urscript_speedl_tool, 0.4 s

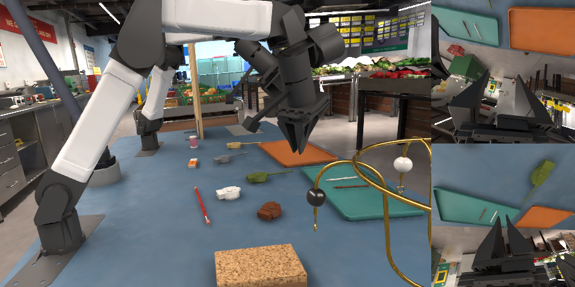R 160 174 554, 26 92 28, -63 -6 77, 13. L 171 101 721, 68 72 -14, 11 10 99, 57. Camera 274, -2 26 97, 100 8 0

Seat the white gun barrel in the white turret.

speedl(in_tool([-0.133, -0.082, 0.133, 0.59, -0.33, 0.83]), a=5) # right
rq_move(212) # right
speedl(in_tool([0.004, 0.001, 0.012, -0.03, 0.01, -0.01]), a=5) # left
rq_move(62) # left
